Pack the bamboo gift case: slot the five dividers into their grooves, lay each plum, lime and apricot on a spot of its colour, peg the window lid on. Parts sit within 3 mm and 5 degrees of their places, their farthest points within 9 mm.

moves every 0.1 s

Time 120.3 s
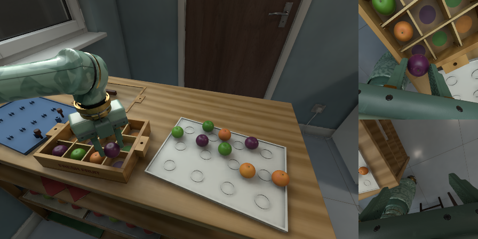C541 R633541281500600500590500456110e625514214 L456593323500600499584501554040e387543304 E526541

hold
L500499499
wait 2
L500507500
L500515500
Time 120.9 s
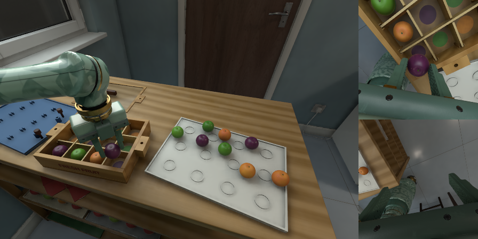C541 R633541281500600500590500456110e625514214 L456596323500600499584501554040e387543304 E526541

L500520499
L500521499
L500518499
L500514500
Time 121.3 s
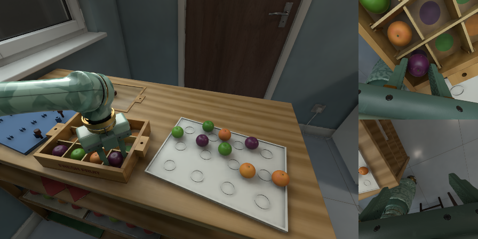C541 R633541281500600500590500456110e625514214 L456604323500600498584501554040e387545304 E526541

L500512500
L499510499
L499505499
L500501500
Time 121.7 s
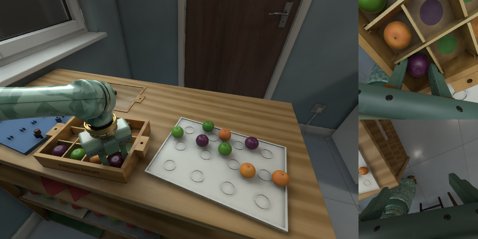C541 R633541281500600500590500456110e625514214 L456608323500600499584501554040e387547304 E526541

L500500500
hold
L500500500501500500504
hold
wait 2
